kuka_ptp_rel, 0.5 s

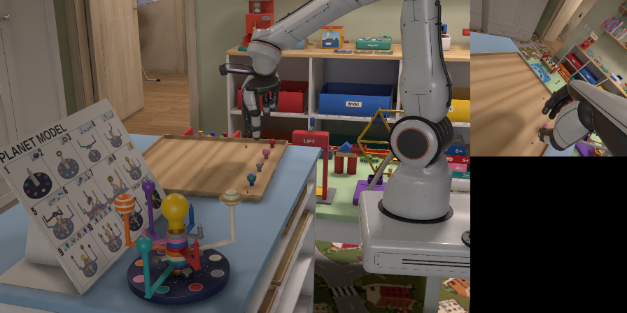R joints 26 0 121 -55 50 63, 479 -296 99, -3 2 -100, 27 -96 -2, 31, tips 21 40 177, 34 93 178, 8 93 178, -14 57 94, -30 55 85. Torso joints 358. Base. Camera 268 1311 590, 16 -93 -33, -99 -16 -2

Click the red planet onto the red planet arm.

PTP_REL {A1 11.67, A2 7.97, A3 -6.38, A4 -0.76, A5 -2.24, A6 4.21}
GRIP(32.0)
